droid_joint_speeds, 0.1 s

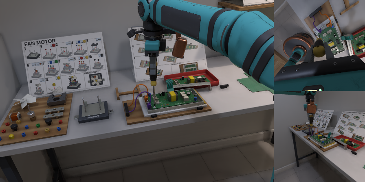R joints -28 -3 91 2 91 124, 561 272 217, 0 3 -100, 99 -11 0, 31. Camera -210 266 566, 86 9 -50, 5 -100 -8

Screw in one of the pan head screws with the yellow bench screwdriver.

[-0.01, 0.00, 0.00, -0.04, 0.04, 0.12, 1.00]
